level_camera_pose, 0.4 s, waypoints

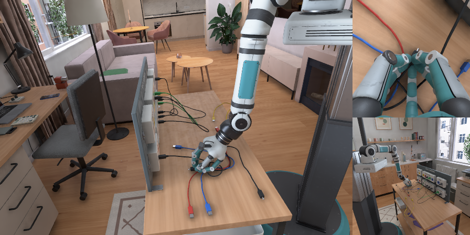R 34 589 651, -61 79 -2, 22 19 96, 10, tips 0 -13 146, 12 -4 145, 8 10 145, -6 12 146, -12 -6 146. Base. Camera 1410, -4 48 87, 100 9 0
R509647413439579498522519596010t500500500i500500500m500500500r500500500l500500500 B500500500

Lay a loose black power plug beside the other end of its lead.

R508647416439579500523519595000t500502499i499500499m498499499r500496498l503503498
